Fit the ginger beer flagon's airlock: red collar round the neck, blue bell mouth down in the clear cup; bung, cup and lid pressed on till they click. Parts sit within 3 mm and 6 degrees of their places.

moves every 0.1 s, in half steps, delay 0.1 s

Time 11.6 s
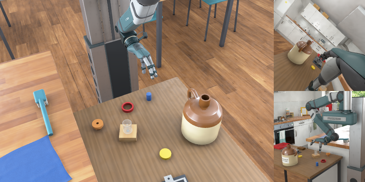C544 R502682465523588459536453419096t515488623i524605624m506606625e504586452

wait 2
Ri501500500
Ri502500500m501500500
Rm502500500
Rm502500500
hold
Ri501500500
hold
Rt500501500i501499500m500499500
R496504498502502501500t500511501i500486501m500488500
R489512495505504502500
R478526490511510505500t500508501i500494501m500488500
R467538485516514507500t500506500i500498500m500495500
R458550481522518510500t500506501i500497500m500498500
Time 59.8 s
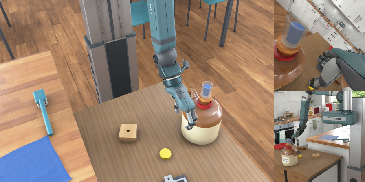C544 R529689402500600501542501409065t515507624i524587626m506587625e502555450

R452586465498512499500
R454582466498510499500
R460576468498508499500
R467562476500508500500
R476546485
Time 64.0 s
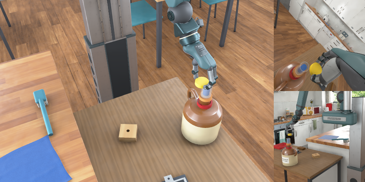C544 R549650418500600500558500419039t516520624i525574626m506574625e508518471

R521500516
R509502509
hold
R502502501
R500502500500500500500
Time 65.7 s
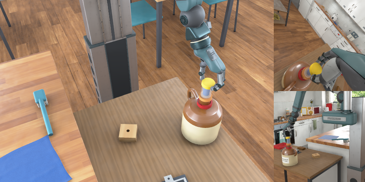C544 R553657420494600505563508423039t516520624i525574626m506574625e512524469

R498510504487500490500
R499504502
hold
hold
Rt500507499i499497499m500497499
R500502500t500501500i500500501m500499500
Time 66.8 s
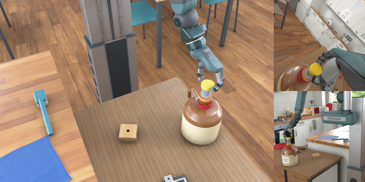C544 R553657421499600498563499423050t515515624i525580625m506580625e512523469

R485480518503502499500i499501500
R479486526503504499500m500499500
R478498529503504499500
R484508521503504499500
R491514511
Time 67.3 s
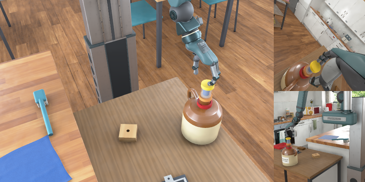C544 R549655426500600499562499421055t515512624i524582625m506581625e510519471

R496522505
R499528502
R498536504
R497544503m500501501
R497544503m501502502
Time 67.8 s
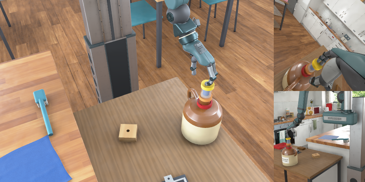C544 R549657427503600497561496421053t515512624i523580624m506579624e511522469

Rm501503502
Ri501502502m501504503
hold
R497538503t500495500i501509502m501511503
R497524503t500492500i501514501m501516502
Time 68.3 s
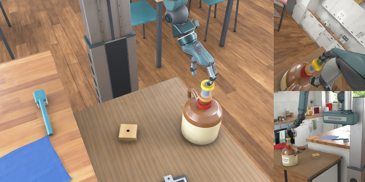C544 R549657427505600495560493421052t515512624i524580625m506579624e511522469

R497508501t500493500i501515501m501518502
R501492498i501514500m501517502
R504474495i500511499m501513501
R501458498i499499500m500506500
R496448505i499494500m499494499
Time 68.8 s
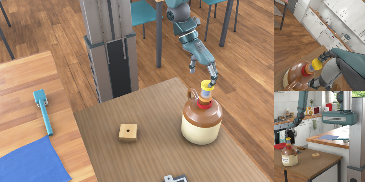C544 R549654427501600499561499421078t515505624i524596625m507599626e509517472

R487442514m499491499
R484442521
R480452524m500496500
R481468522
R487482514
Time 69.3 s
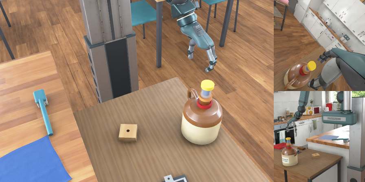C544 R545640431500600499561499421071t515504624i524590626m506590625e503506480

R495492506
R498498504
hold
hold
hold
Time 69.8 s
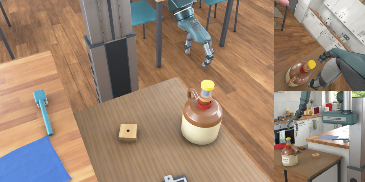C544 R544638433500600500561500421070t515504624i524590626m506589625e502505481

hold
hold
hold
hold
hold
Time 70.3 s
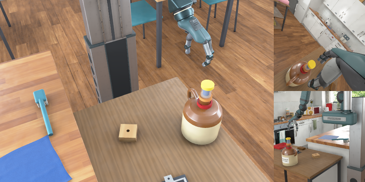C544 R544638433500600500561500421070t515504624i524590626m506589625e502505481

hold
hold
hold
hold
hold
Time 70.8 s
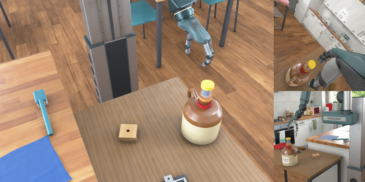C544 R544638433500600500561500421070t515504624i524590626m506589625e502505481

done
